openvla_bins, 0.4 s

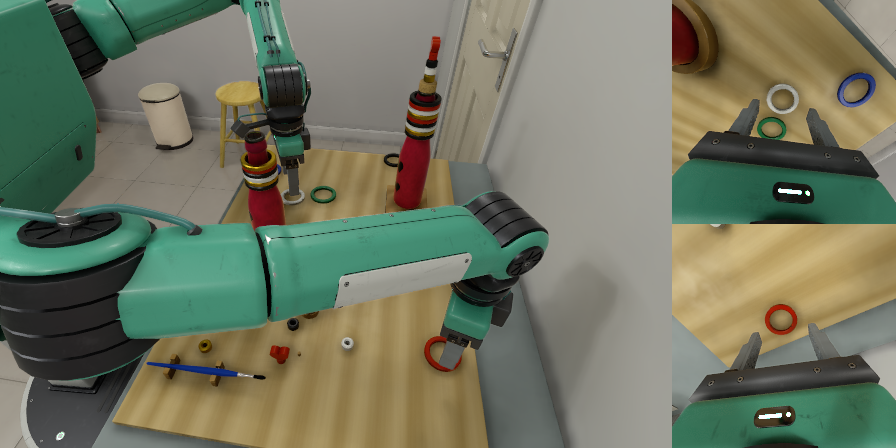R 171 162 524, 0 73 69, 42 -62 66, 70. L -100 -99 801, -2 73 69, -26 -66 70, 71. Base. Camera 542, 1 -73 -69

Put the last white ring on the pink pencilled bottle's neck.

128 128 128 128 128 128 162 129 139 137 128 128 128 164 128 128 128
